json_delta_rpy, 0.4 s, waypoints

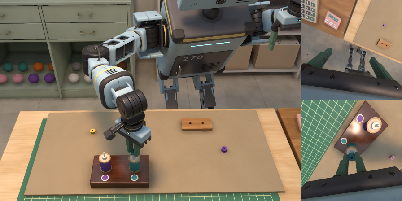R 603 -397 136, 0 -1 -100, -77 -64 1, 19. L 422 181 360, 0 0 -100, 0 -100 0, 110. Base. Camera 1319 -475 996, -73 14 -67, 19 98 0

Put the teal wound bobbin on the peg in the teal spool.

{"right": {"position": {"x": 0.0, "y": 0.0, "z": -14.5}, "grip": 0.11}, "left": {"position": {"x": 0.0, "y": 0.2, "z": -0.3}}, "base": {"forward": 0.0, "left": -0.1, "turn_left": 0.0}}
